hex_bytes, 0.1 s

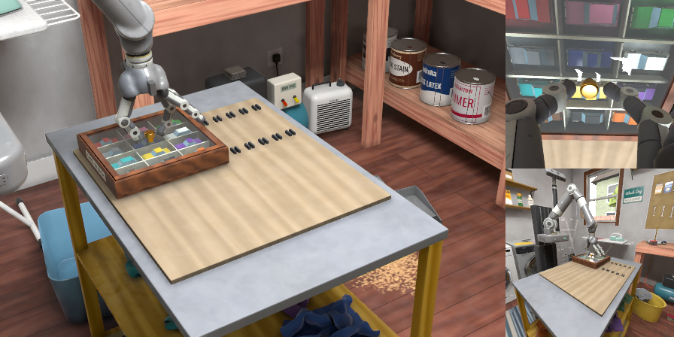R -279 826 1530, 1 100 1, 87 -1 50, 36, tips 0 -31 176, 30 123 158, 0 29 178, -30 122 159. Base. Camera 914, -2 52 85, 100 4 0

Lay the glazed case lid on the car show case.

800800800800800800C23800800800800800800800800800800800800800800800
